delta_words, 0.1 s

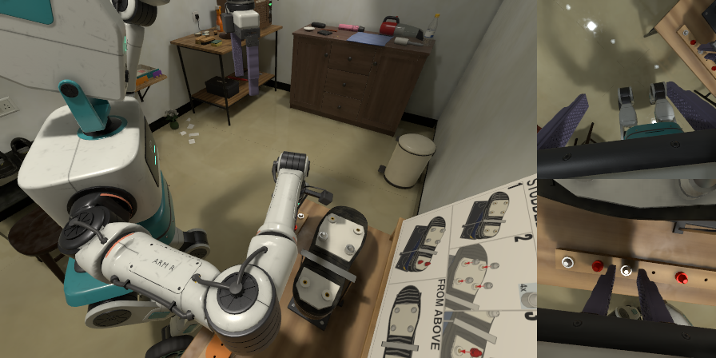R 51 605 394, 0 100 0, -52 -1 -85, 35. L -64 273 678, 0 100 0, 36 0 -93, 128. Base. Camera 660, 0 70 72, 100 0 0

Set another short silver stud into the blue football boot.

R down 14 away 1 tipaway 0
